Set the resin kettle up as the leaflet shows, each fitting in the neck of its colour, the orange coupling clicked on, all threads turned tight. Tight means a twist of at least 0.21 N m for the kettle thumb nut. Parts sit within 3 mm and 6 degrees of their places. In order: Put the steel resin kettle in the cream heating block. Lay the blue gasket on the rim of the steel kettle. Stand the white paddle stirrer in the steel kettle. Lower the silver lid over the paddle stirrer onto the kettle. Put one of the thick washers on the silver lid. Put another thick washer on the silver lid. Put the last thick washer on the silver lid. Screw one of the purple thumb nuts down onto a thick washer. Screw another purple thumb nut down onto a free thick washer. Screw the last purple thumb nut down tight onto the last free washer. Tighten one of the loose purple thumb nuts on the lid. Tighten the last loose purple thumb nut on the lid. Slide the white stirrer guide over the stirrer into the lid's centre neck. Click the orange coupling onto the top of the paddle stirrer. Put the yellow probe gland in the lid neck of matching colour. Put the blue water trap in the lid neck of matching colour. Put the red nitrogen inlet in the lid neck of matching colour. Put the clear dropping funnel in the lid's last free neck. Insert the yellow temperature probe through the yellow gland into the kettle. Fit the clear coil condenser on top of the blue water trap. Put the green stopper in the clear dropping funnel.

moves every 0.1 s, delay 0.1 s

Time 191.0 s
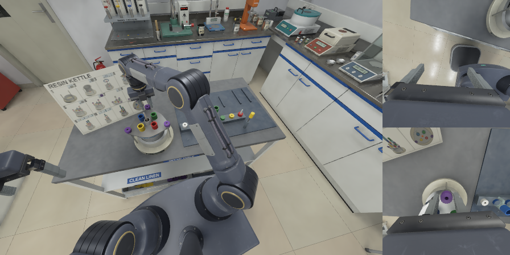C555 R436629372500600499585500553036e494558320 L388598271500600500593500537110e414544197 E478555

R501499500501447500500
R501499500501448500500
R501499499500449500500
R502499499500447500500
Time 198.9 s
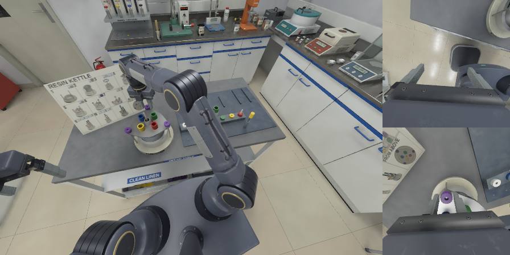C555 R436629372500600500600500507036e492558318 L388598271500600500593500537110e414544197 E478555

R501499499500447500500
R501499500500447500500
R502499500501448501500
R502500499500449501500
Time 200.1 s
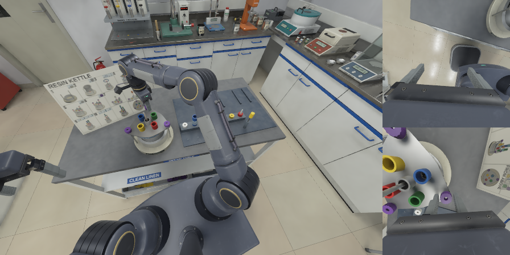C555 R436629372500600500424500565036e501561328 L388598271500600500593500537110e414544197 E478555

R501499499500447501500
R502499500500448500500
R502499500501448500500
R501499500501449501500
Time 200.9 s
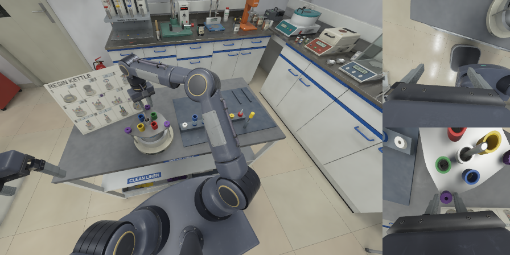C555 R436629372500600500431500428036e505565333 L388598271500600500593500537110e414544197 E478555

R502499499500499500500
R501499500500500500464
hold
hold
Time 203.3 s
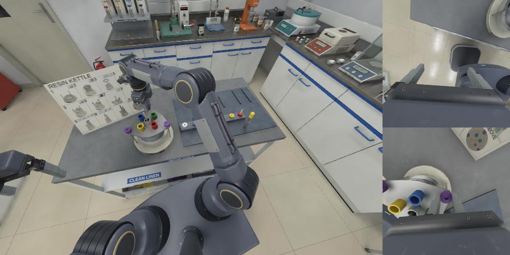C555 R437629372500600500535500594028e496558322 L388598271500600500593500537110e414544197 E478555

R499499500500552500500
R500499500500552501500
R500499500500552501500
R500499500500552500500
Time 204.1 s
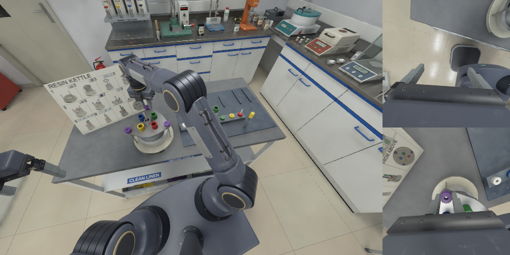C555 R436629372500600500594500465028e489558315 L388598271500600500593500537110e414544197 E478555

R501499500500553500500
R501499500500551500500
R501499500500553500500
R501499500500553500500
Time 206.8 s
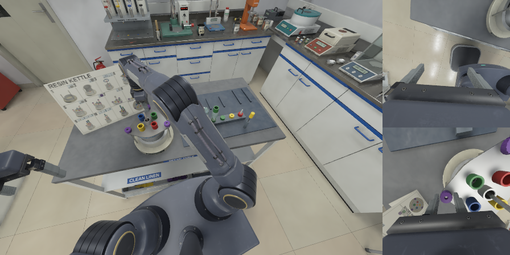C555 R436629372500600500536500407036e486558312 L388598271500600500593500537110e414544197 E478555

R502499499500448500500
R501499500500448500500
R501499500500447500500
R501499499500448501500
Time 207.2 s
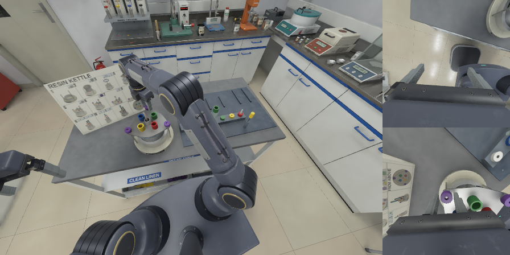C555 R436629372500600500592500460036e489558316 L388598271500600500593500537110e414544197 E478555

R501499499500448501500
R502500499501448500500
R502500499501448500500
R501499499500447500500
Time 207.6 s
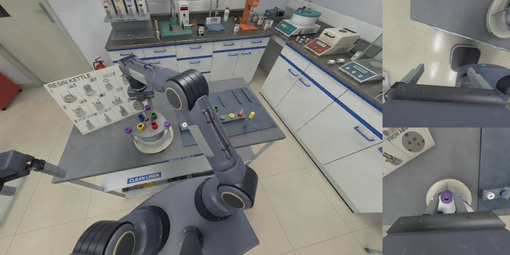C555 R436629372500600500593500536036e493558319 L388598271500600500593500537110e414544197 E478555

R501499500500448500500
R502499500500448500500
R502499499500448500500
R501499499500448500500
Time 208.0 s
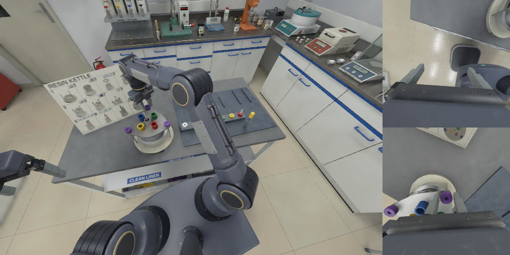C555 R437629372500600500541500591036e496558322 L388598271500600500593500537110e414544197 E478555

R501500499500447500500
R501500500500447501500
R501499500500448501500
R501499499500448500500
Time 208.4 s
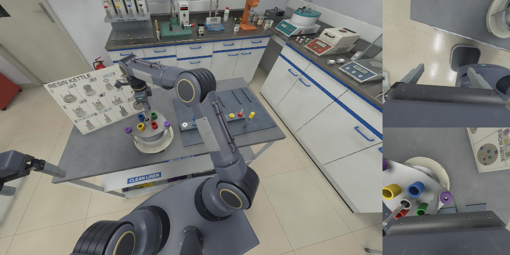C555 R436629372500600500464500593036e499560326 L388598271500600500593500537110e414544197 E478555

R501499499501447500500
R501499499501448501500
R502499500500448500500
R502500500500447500500
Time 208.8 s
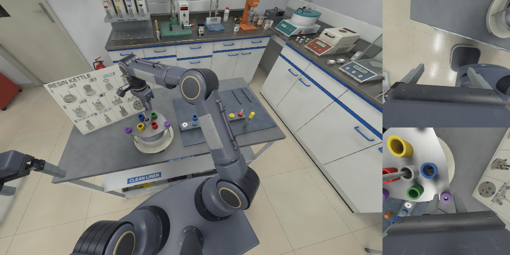C555 R436629372500600500408500540036e501562329 L388598271500600500593500537110e414544197 E478555

R501500500500448500500
R501499499500448500500
R501499499500451501500
R501499499500470501500
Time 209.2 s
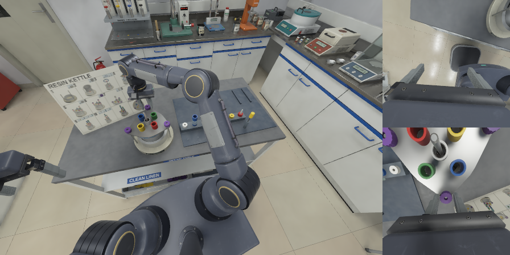C555 R436629372500600500406500465036e503564332 L388598271500600500593500537110e414544197 E478555

hold
hold
R501500500500500500464
hold
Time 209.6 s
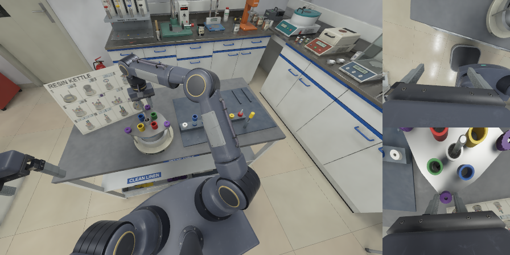C555 R436629372500600499410500457036e504564332 L388598271500600500593500537110e414544197 E478555

hold
hold
hold
R501499499
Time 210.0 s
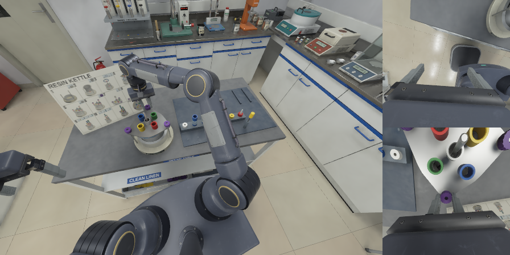C555 R436629372500600500410500457026e503564332 L388598271500600500593500537110e414544197 E478555

R501499499500504500500
R501499499500522500500
R501499499500541500500
R501499499500550500500
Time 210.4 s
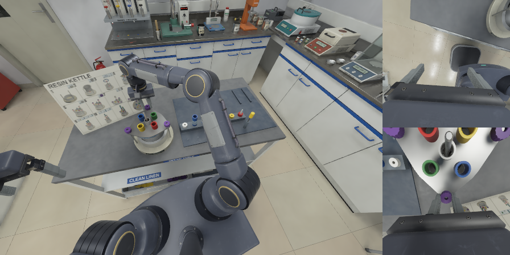C555 R437629372500600500401500487026e503563331 L388598271500600500593500537110e414544197 E478555

R501499499500552500500
R501499499500552500500
R500499499500552500500
R500499499500552500500
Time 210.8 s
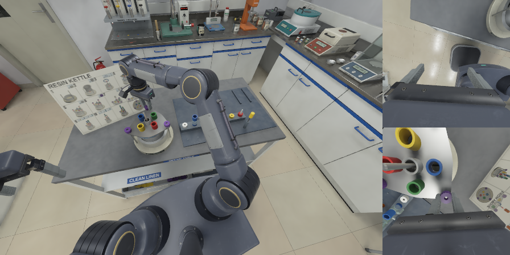C555 R437629372500600500420500561026e501561328 L388598271500600500593500537110e414544197 E478555

R500499499500553500500
R500499499500553500500
R500499499500552500500
R500499499500552500500
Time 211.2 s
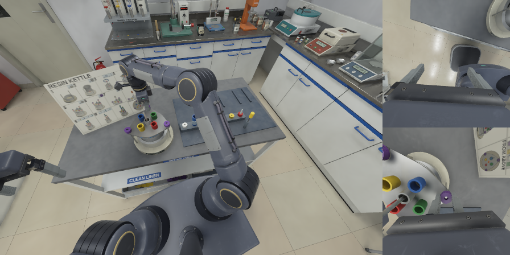C555 R437629372500600500487500599026e498559325 L388598271500600500593500537110e414544197 E478555

R500499499499552500500
R500499499499552500500
R500499500499553500500
R500499500499552500500
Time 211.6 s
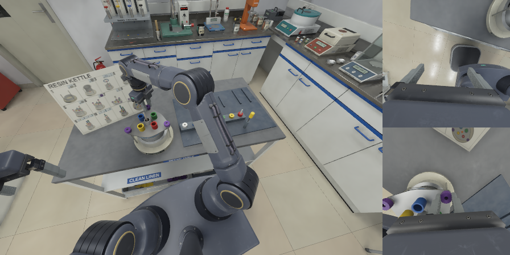C555 R437629372500600500561500579026e496558321 L388598271500600500593500537110e414544197 E478555

R500499500499552500500e489500491
R500499500500552500500
R500499500500553500500
R500499500500553500500
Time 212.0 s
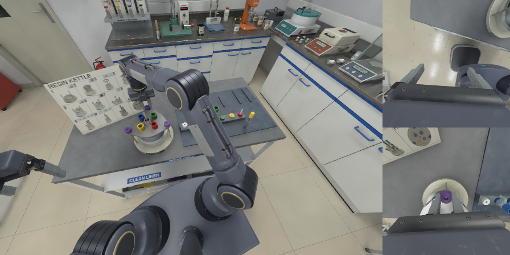C555 R437629372500600500599500513026e492558318 L388598271500600500593500537110e414544198 E478555

R500499500500552500500
R500499500500553500500
R500499500500552500500
R501499500500552500500
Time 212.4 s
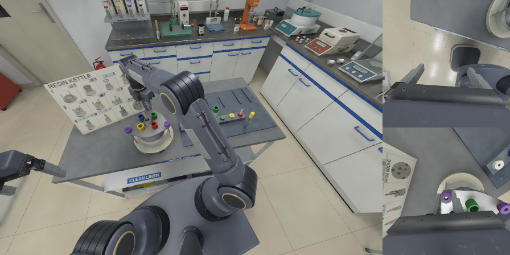C555 R436629372500600500580500440026e488558314 L388598271500600500593500537110e414544198 E478555

R501499500500553500500
R501499500500552500500
R501499500500552500500
R501499500500552500500
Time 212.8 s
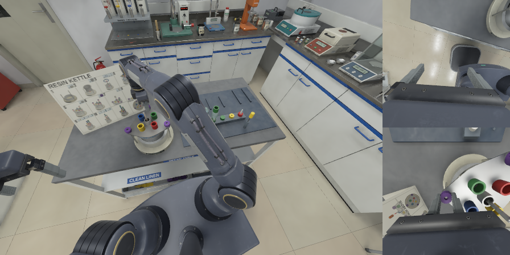C555 R436629372500600500513500401026e485558311 L388598271500600500593500537110e414544197 E478555

R501499499500553500500
R501499499500552500500
R501499499499548500500
R501499499499530500500
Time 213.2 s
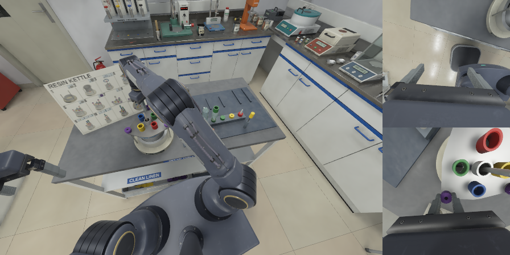C555 R437629372500600500441500419026e482559308 L388598271500600500593500537110e414544197 E478555

R501499499500512500500
hold
hold
R501499499500500500510
hold
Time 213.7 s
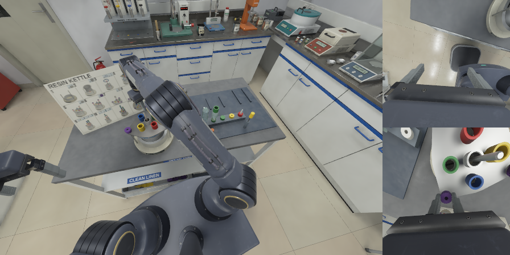C555 R437629372500600500433500426026e481560308 L388598271500600500593500537110e414544197 E478555

hold
hold
R501499499500496500500
R502500500500478500500
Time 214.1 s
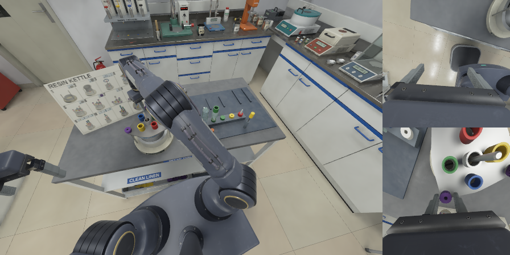C555 R436629372500600500435500424036e481560308 L388598271500600500593500537110e415544197 E478555

R502499500500459500500
R502499500500449500500
R501499500500448500500
R501500499500447500500
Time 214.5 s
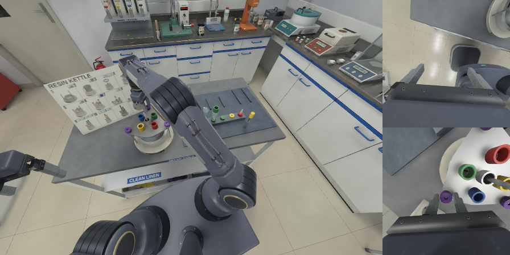C555 R436629372500600500498500400036e484559311 L388598271500600500593500537110e414544197 E478555

R502499499500448501500
R502499499500448501500
R502499500500447500500
R501499500500448500500
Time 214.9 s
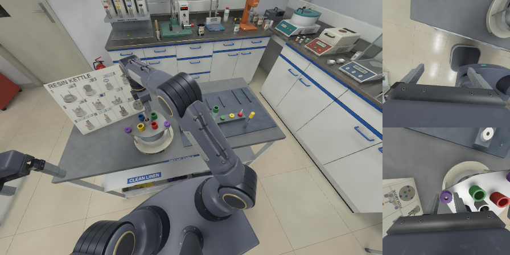C555 R436629372500600500570500428036e488558314 L388598271500600500593500537110e414544197 E478555

R501499500500448500500
R501499499500447500500
R502499499500448500500
R501499499500448500500e505501505
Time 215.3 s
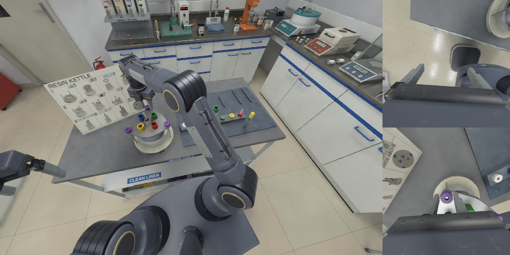C555 R436629372500600500600500497036e492558318 L388598271500600500593500537110e414544197 E478555

R502500500500447500500
R501500499500447501500
R501499499500448501500
R501499499501448500500
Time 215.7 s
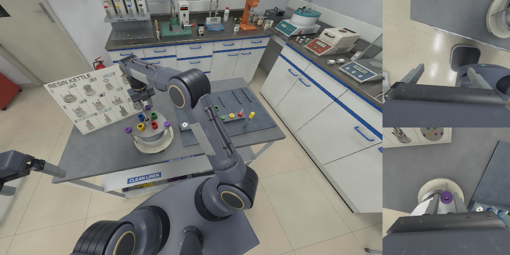C555 R436629372500600499572501569036e495558321 L388598271500600500593500537110e414544197 E478555

R501499500501448500500
R502499500500448500500
R502499500500447500500
R501499499500448501500
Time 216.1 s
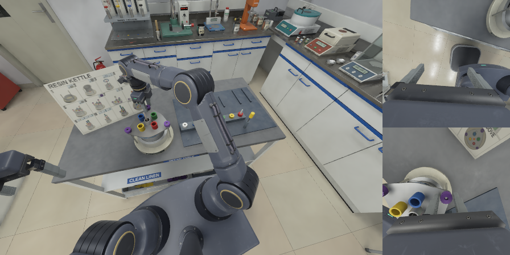C555 R436629372500600500502500600036e497559324 L388598271500600500593500537110e414544197 E478555

R501499499500452501500
R501499499500469500500
hold
R501500499500498500500
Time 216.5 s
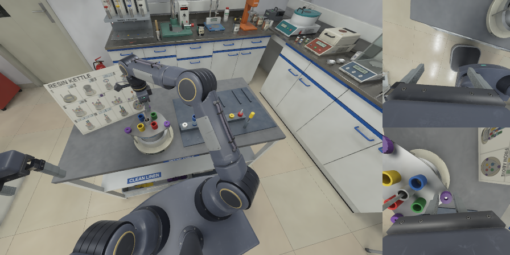C555 R436629372500600499457500590036e499560326 L388598271500600500593500537110e414544197 E478555

R502500500500500500464
R502499500
hold
hold
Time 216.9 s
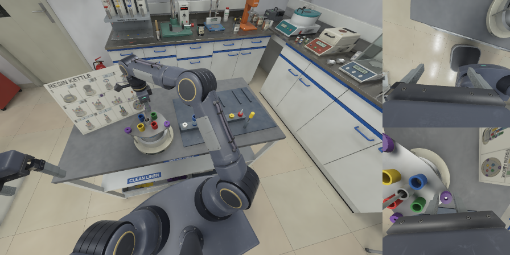C555 R437629372500600499457501590029e499560326 L388598271500600500593500537110e414544197 E478555

hold
hold
R501499500501503500500
R501499500501519500500
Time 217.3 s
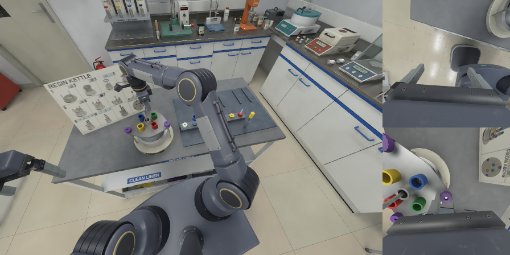C555 R437629372500600499458501591028e499560326 L388598271500600500593500537110e414544197 E478555

R501499500501537500500
R501499500500546500500
R501499499500546500500
R501499499500546500500
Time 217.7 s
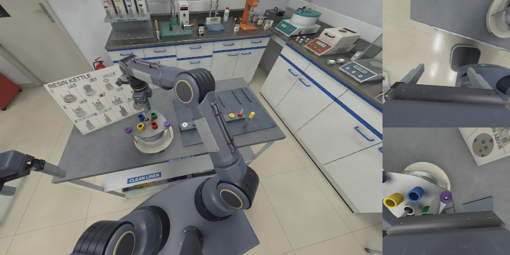C555 R437629372500600499519501598028e497559323 L388598271500600500593500537110e414544197 E478555

R501499499500546500500
R501499499500548500500
R501499499500544500500
R501499499500528500500
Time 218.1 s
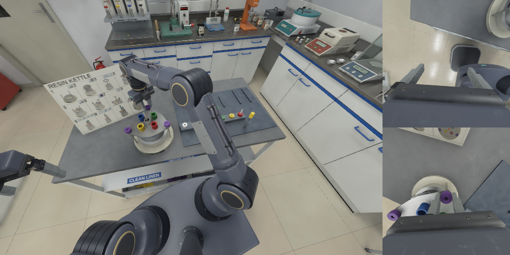C555 R437629372500600500576500565028e495558320 L388598271500600500593500537110e414544197 E478555

hold
R501499499500502500500
hold
R501499499500504500500
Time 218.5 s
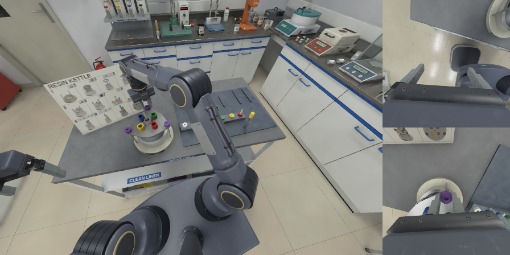C555 R437629372500600500581500558028e494558320 L388598271500600500593500537110e414544197 E478555

R501499499500523500500
R500499499500544500500
R500499499500553500500
R500499499500555500500
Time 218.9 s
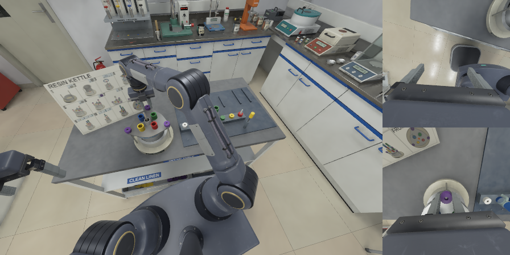C555 R437629372500600500600500509028e492558318 L388598271500600500593500537110e414544197 E478555

R500499499500555500500
R500499499499551500500
R500500499500531500500
R500499499500512500500
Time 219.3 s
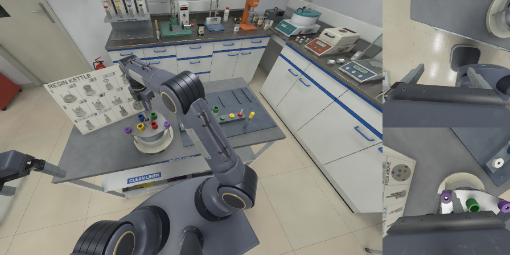C555 R437629372500600500584500445026e489558315 L388598271500600500593500537110e414544197 E478555

hold
R500499499500501501500
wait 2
R500500499500523501500
R500500499500546500500
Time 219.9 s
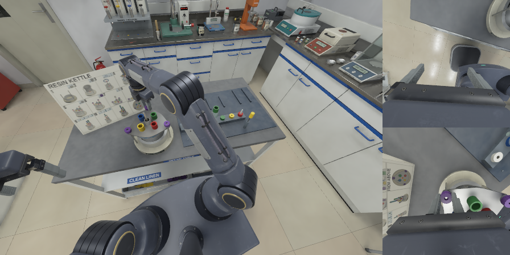C555 R437629372500600500580500440026e489558314 L388598271500600500593500537110e414544197 E478555

R500500499500555500500e488502490
R500500499500552500500
R500500499500533500500
R500500499500514501500
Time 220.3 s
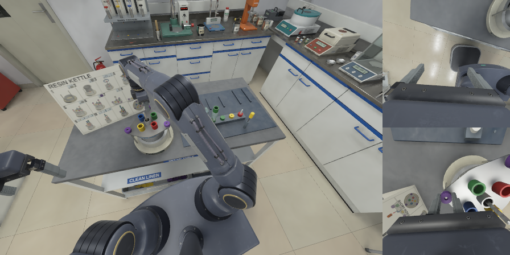C555 R437630372500600500521500402026e485558311 L388599271500600500593500537110e414544197 E478555

hold
hold
R500500499500501500510
hold
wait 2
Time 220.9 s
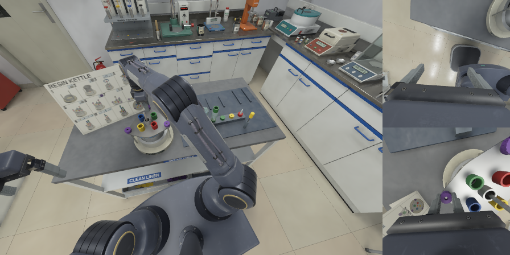C555 R437630372500600500516500401026e485558311 L388599271500600500593500537110e414544197 E478555

hold
R502499500
hold
hold
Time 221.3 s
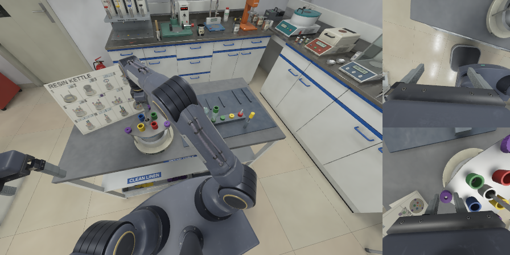C555 R436630372500600500515500401036e485558311 L388599271500600500593500537110e414544197 E478555

hold
hold
hold
R501485499
R501473498500500500503
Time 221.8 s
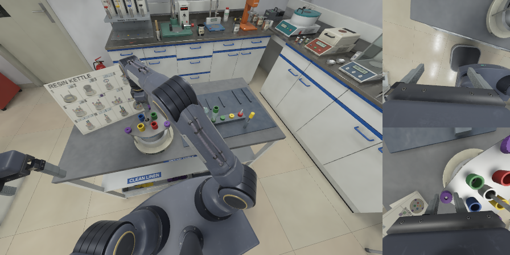C555 R437628372500600500515500401036e485558311 L388599271500600500593500537110e415544197 E478555

R500473496500497501500
R499482493500494500500
R498490492500488500500
R498495493500483500500
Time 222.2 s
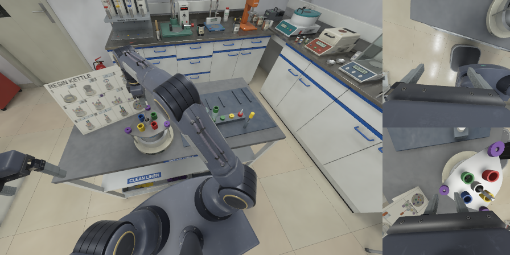C555 R435619369500600500525500403039e486556310 L388599271500600500593500537110e414544197 E478555

R499498494500482500500
R499499493500481500500
R498499491500481500500
R498500490500481500500
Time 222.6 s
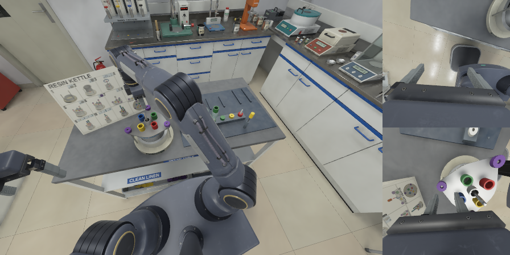C555 R434619367500600500550500414039e487555309 L388599271500600500593500537110e414544197 E478555

R497500489500481500500
R497499490500481500500
R497499490500481501500
R498500491500481501500
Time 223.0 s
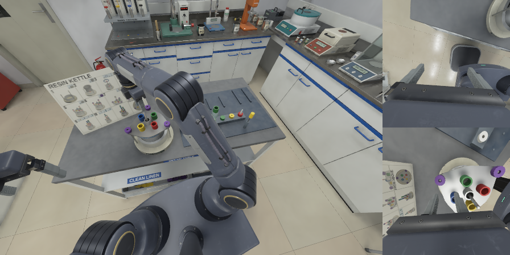C555 R432619362500600500573500431039e489553308 L388599271500600500593500537110e415544197 E478555

R498500491500481500500
R498500491500481500500
R497499490500481500500
R498499491500481500500
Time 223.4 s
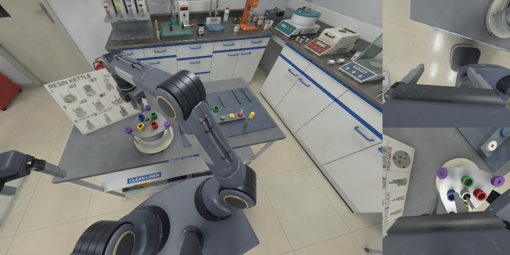C555 R431619359500600500590500455039e489552307 L388599271500600500593500537110e414544197 E478555

R498500491500481500500
R498500491500481500500
R497500491500481500500
R497500491500481500500
